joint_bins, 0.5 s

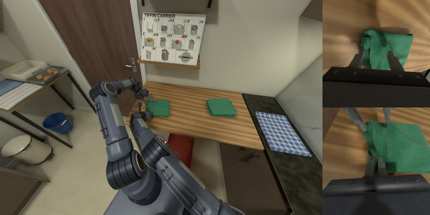R joints -74 103 -30 35 -32 39 66, 473 407 25, 76 19 -62, 42 -88 24, 8. L joints 46 52 21 59 -3 61 -11, 566 455 51, 26 -43 -87, 36 -79 50, 58. Torso joints 549. Base. Head 29 49. Camera 41 42 720, 58 31 -75, 48 -88 0

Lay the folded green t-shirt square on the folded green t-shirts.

128 128 128 128 128 128 128 17 104 111 103 151 101 90 155 134 128 128 128 128 128 128
